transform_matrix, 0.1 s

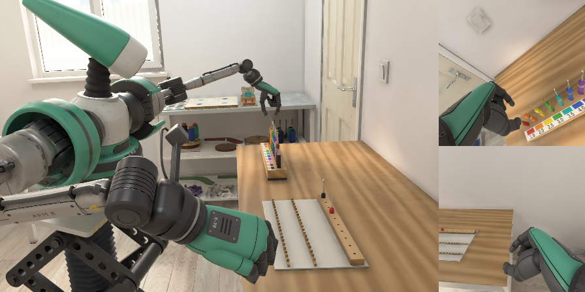R 512 -387 210, 1 60 -80, 100 -3 -1, 13, tips 15 27 124, 15 67 126, 6 44 74, -10 41 66, -21 39 60. L 418 734 191, 0 0 -100, -98 -21 0, 15, tips 15 -25 125, 15 -67 126, 6 -43 74, -10 -41 66, -21 -39 60. Base. Camera 603 -880 522, -24 93 -28, 97 24 -5
right matrix: 0.029 0.999 0.015 0.512 0.798 -0.032 0.602 -0.387 0.602 -0.006 -0.799 0.210; gripper: 0.013; thumb: 0.015 0.027 0.124; index: 0.015 0.067 0.126; middle: 0.006 0.044 0.074; ring: -0.010 0.041 0.066; little: -0.021 0.039 0.060
left matrix: 0.215 -0.977 -0.002 0.418 -0.977 -0.215 -0.003 0.734 0.003 0.003 -1.000 0.191; gripper: 0.015; thumb: 0.015 -0.025 0.125; index: 0.015 -0.067 0.126; middle: 0.006 -0.043 0.074; ring: -0.010 -0.041 0.066; little: -0.021 -0.039 0.060
base: 0.000 0.000 0.000

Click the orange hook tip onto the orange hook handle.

right matrix: 0.029 0.999 0.015 0.512 0.798 -0.032 0.602 -0.388 0.602 -0.006 -0.799 0.210; index: 0.015 0.066 0.125
left gripper: 0.010; thumb: 0.015 -0.028 0.124; index: 0.015 -0.062 0.125; middle: 0.006 -0.044 0.074
